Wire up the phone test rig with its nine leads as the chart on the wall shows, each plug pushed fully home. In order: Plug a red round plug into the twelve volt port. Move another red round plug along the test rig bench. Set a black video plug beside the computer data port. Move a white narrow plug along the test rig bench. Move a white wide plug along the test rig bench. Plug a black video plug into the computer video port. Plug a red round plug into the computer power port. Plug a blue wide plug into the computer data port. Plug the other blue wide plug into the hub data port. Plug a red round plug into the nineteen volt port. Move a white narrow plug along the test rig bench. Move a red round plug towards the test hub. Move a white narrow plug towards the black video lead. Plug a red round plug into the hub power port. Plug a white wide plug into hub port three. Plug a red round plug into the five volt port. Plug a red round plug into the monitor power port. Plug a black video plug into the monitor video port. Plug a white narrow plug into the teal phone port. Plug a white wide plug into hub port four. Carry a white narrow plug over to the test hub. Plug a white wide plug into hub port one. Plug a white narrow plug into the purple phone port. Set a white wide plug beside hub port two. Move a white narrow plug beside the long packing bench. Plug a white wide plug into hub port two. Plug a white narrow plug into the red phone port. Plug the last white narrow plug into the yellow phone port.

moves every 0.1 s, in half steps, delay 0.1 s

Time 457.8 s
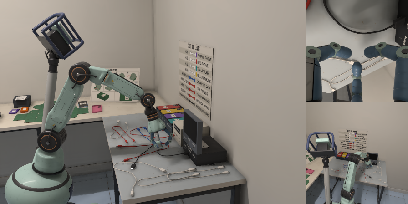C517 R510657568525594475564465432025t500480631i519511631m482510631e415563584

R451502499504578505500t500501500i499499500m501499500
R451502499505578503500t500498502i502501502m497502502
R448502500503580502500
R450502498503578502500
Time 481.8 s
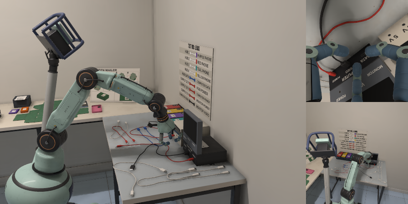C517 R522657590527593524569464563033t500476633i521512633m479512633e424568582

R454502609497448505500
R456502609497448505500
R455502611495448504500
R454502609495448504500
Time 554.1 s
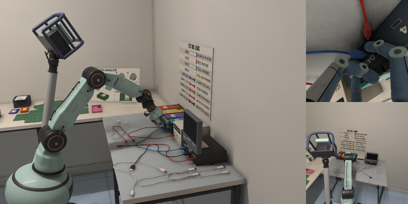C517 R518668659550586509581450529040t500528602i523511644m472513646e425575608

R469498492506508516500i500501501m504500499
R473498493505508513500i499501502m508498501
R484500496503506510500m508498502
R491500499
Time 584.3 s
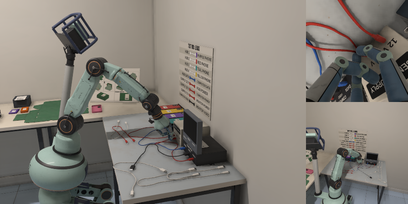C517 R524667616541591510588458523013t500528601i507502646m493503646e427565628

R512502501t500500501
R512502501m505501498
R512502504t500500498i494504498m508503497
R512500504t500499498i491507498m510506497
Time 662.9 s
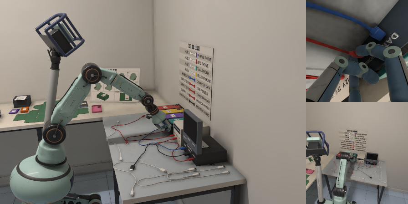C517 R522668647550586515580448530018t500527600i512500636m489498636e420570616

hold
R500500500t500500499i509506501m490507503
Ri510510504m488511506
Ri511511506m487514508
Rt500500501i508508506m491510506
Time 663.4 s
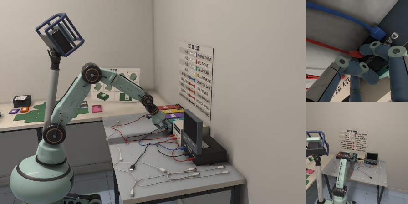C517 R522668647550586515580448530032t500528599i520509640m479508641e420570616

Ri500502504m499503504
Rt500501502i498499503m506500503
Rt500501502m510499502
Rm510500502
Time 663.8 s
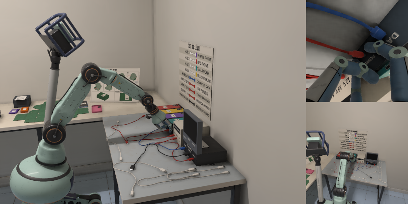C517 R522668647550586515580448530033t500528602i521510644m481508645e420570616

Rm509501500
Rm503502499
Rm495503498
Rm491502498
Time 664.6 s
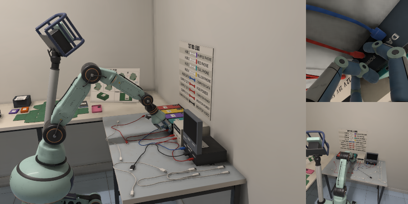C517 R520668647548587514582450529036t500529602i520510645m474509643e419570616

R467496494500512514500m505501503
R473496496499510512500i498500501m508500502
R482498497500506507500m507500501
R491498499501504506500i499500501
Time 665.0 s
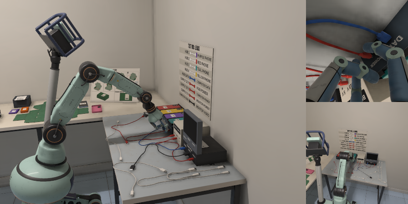C517 R515667646543590510587456523033t500529602i519510646m479511646e417569615

hold
hold
hold
Ri490495499m509495500
hold
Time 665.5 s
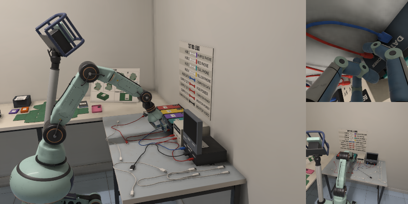C517 R514667646541591510588458522031t500529602i518510647m482511646e417568615

Ri490495499m510494499
Ri491495498m509495497
hold
Rm505497498
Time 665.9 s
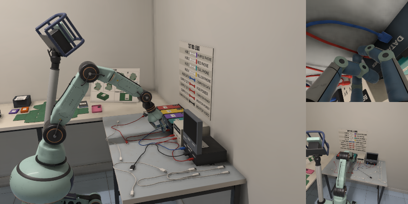C517 R514667646541591510588458522015t500529602i507504646m491505646e417568615

hold
hold
Rt500499499
Rt500499498
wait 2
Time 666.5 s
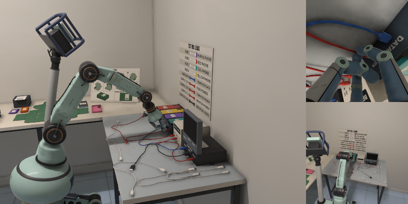C517 R514667646541591510588458522014t500528600i507504646m491504647e417568615

R500500500
R504500501t500500501
R509500501
R510502500t500501502i496499498
R510500500
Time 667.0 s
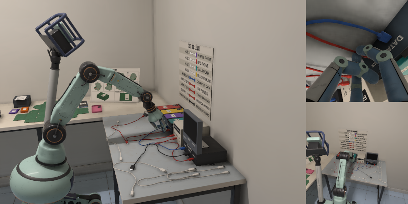C517 R515667646541591510588458522013t500528601i507502646m492503646e418569616

R512498501
R512498501t500500498
R513498502t500499498
R515498503
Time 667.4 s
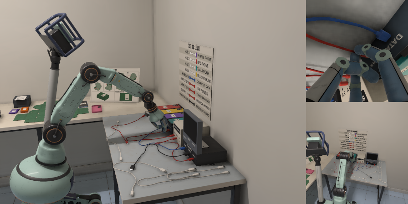C517 R517667646540591510588458522013t500528601i508498645m492499645e419570616

R515498503
R515500503
R515498503t500500501i495507500
R517498504t500501501i492512499
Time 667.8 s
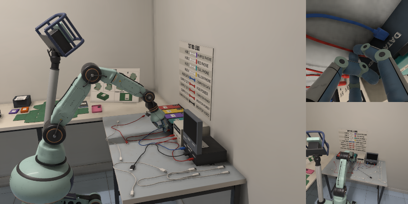C517 R519667646540591510588459522014t500528600i507496644m492495644e421571616

R519498504t500501502
R513500502m505507500
R500500500i494512501m507512501
Rt500499498i494513502
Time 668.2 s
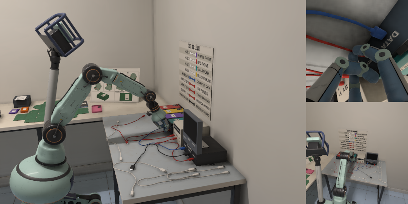C517 R519667647540591510588459522013t500529603i506497643m493496644e421571616

Ri493513501m508512500
R509502501i492512500m510511499
Ri491511499m511510498
Ri490510498m512509496
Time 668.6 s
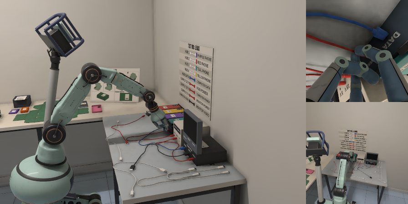C517 R518667646540591510588459522011t500528600i507501645m493500645e420571616

Ri504511500m496510500
Rt500501501
R510500503t500501502i504510500m495510500
Ri505511500m495510500
Ri507512502m493510502
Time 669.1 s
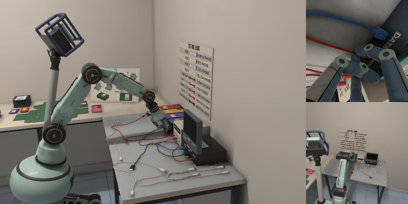C517 R519667646540591510588459522015t500528602i509502642m491502642e421571616

Rt500499498i510514504m489512504
hold
Ri505497502m496498502
Ri501495502
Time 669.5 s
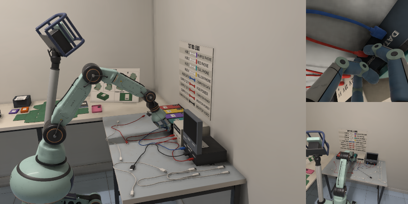C517 R520667647541591510588458522034t500528600i518515645m481513645e421571616

Ri500496501m502497501
Rt500501501
Ri499500500m501501500
Rt500501502
R498492499t500482518i502502486m497502486
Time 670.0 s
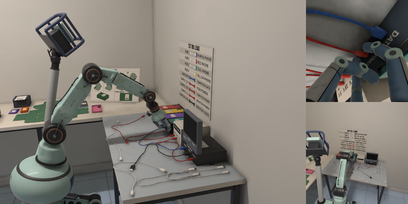C517 R520667647541591510588458522031t500528601i519510647m482510646e421571616

R491470499t500454530
R474454506500494500500t500455525
R443452525499480502500t500469514
R419462545497466505500t500485505
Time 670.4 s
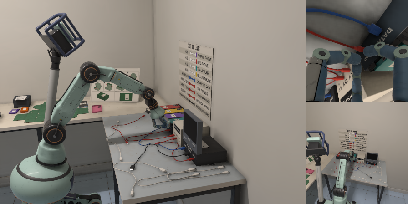C517 R517661647541591511588458523020t500491629i519511633m480511633e417568615

R408480557497456508500
R404496562497450508500
R406504563497448508500t500499499
R406504563495448507500
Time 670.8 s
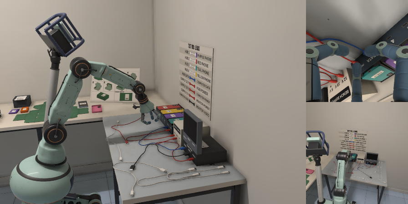C517 R495657660532593521576462553032t500476634i521512633m479512633e404561613

R406506563494444508500
R409504562494444508500
R409504562495444507500
R405506565494444505500
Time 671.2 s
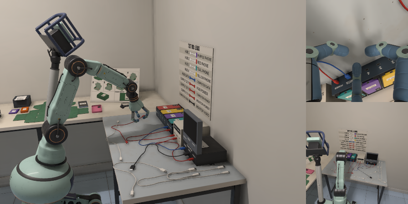C517 R475657674518595526550468581032t500476633i521512633m479512633e400559614

R406504566494446505500
R407504564494450505500
R405506565493454503500
R414506559496462502500
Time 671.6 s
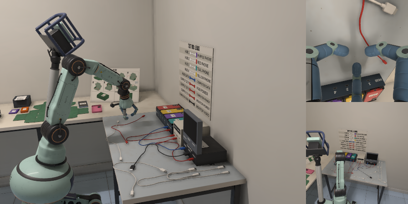C517 R455658688505597526516474595032t500476633i521512633m479512633e398559616

R434504544498474503500
R459502527499484502500
R481500513
hold
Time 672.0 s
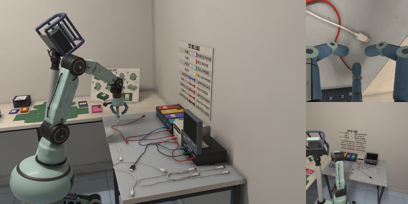C517 R442659696501597524500476597032t500476633i521512633m479512633e397559618

hold
Rt500503502
Rt500507507
Rt500514501
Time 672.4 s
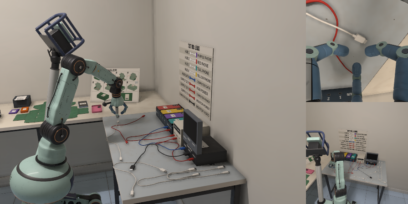C517 R442659696500597524499476597031t500477634i521512633m479512633e397559618

Rt500521490
Rt500521489
Rt500519487
Rt500517486
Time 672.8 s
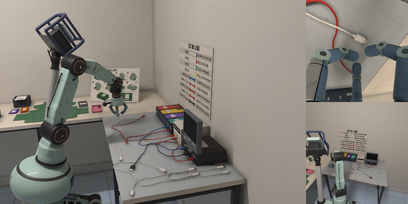C517 R442659696500597524500476597017t500501628i521512633m479512633e397559618

Rt500516484
Rt500515484
Rt500513485
hold
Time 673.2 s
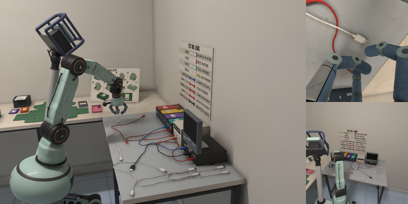C517 R442659696500597524500476597031t500522608i521512633m479512633e397559618

hold
R499510502
R498522503500502500500t500501501
R495536504499506502500
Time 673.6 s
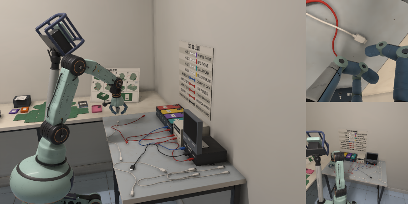C517 R442660696500597524500476597035t500528601i521512633m479512633e398560619

R492544504500510500500
R492548504500510500500
R493548503500508500500
R497536500
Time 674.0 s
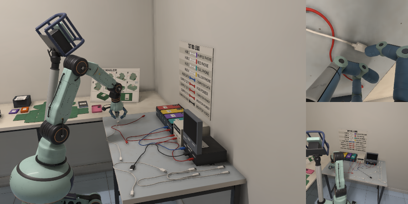C517 R440670697501597524506476597035t500528602i521512633m479512633e400561623

R498524499
R498516499
R500510500
hold
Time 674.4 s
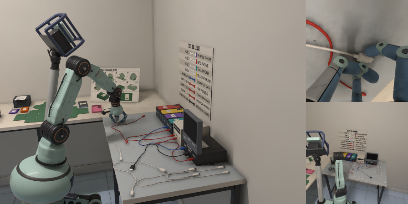C517 R440675697502597524507476597035t500528602i521512632m479512632e401562624

hold
hold
R498500499
R497498498
hold
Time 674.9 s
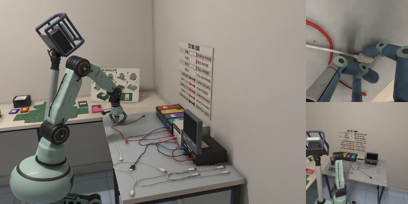C517 R440675697502597524507476597035t500528602i521512632m479512632e401562624

R498498499
R500498500
hold
hold
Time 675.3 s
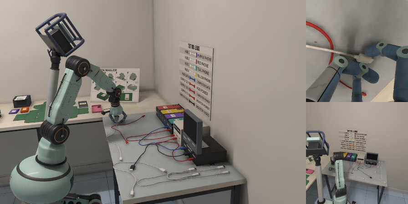C517 R440675697502597524507476597035t500528602i521512632m478512633e401562624

hold
hold
R497498500
hold
hold
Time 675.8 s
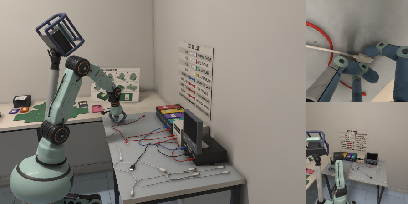C517 R439674697502597524507476597035t500528602i521512632m478512633e401562623

hold
Ri493496502m507496502
Ri492495501m508496501
Ri491495499m509495499
Ri490494496m510495497
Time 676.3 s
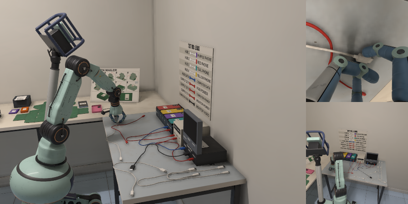C517 R439674697502597524507476597025t500528602i514508634m485508634e401562623

Ri490495496m510495497
Ri489496495m511496496
hold
Rt500500498
hold
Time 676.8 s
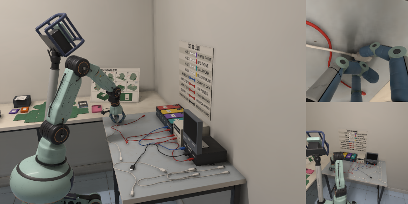C517 R439674697502597524507476597023t500528601i514505634m486506635e401562623

hold
R500492500
R500480500
R500468500
R500464500
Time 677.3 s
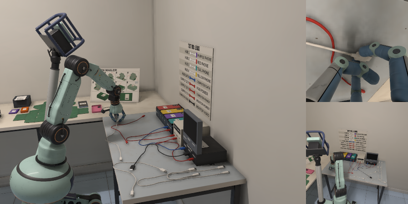C517 R439670697502597524507476597023t500528600i514504635m486505635e399561622

R500470500
R499478502
hold
R500496500
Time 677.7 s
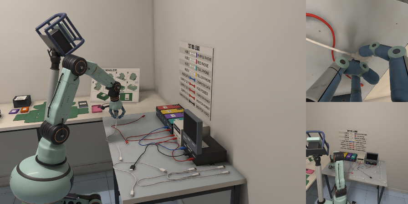C517 R439665697502597524507476597023t500528600i514504635m486505635e398560620

hold
hold
R503480500
R512464497500502500500
R545464485500516500500
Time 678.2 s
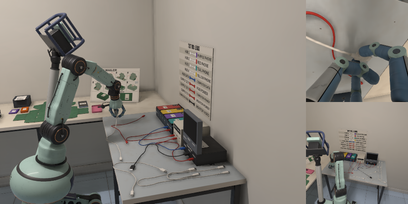C517 R440661697502597524508476597023t500528600i514504635m486505635e397559618

R579478475500532500500
R591492472500544500500
R593500470500552500500
R591504472500558500500
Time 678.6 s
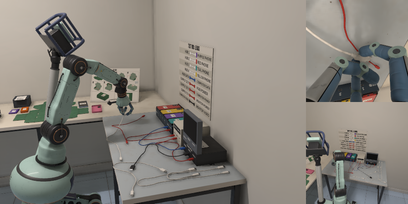C517 R459658691508597523537476590023t500528600i514504635m486505635e401561619

R589506472498558499500
R590506474500560497500
R590504474500560497500
R589504472498560499500
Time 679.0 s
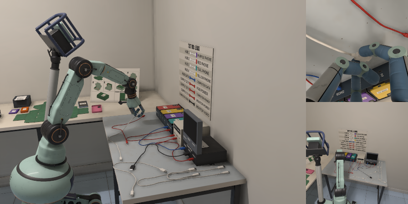C517 R479659685517597517572476565023t500528600i514504635m486505635e407564622

R589506472498558499500
R591506472500552497500
R587504474500546497500
R568504480501534498500
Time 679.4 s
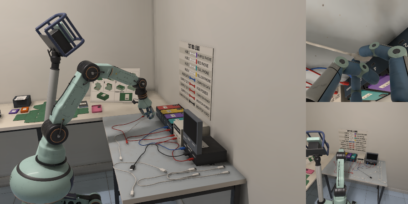C517 R498660678522597508591476533023t500528600i514504635m486505635e417571626

R549502486501522498500
R522500494
R507500497498502499500
hold
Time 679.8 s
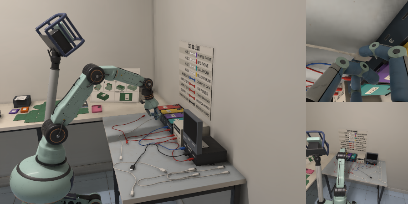C517 R504660676523597506594476524023t500528600i514504635m486505635e420574627

hold
R497506510501500498500
R496510522501500496500
R494516535500500493500
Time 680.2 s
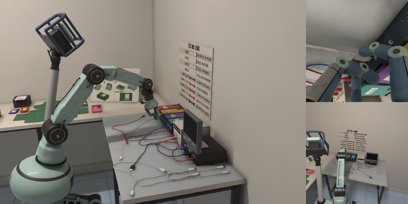C517 R504661678525597506594474524023t500528600i514504635m486505635e420574628

R493522544501502491500
R493528547503502490500
R497530542501502491500
R503524527502500494500
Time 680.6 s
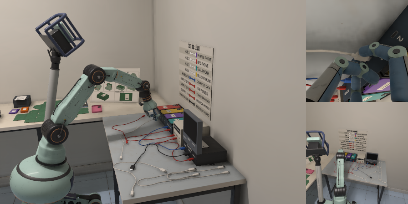C517 R503666687531595507592469522023t500528600i514504635m486505635e420576632

R509518511501500496500
hold
R503504500
hold
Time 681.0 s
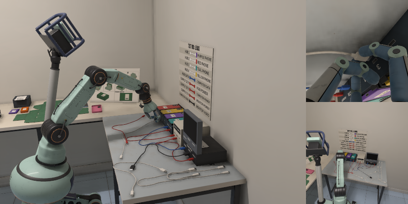C517 R505669689533594507592466522023t500528600i514504635m486505635e422578634

hold
R510498500499504504500t500500501
R517498500497508508500t500500502
R519500501
R513500502
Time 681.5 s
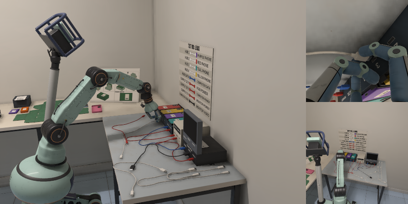C517 R507669689530595504593470519023t500528602i514504635m486505635e424581636

R510500503
R510500503t500500498
R508500503501502491500
R504500501506502482500
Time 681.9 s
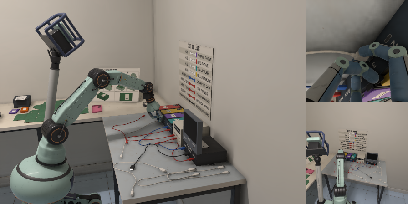C517 R509669690531595504593469519022t500528601i514503634m486504635e425582636

R504498501505500479500
R504500501505500479500
hold
hold
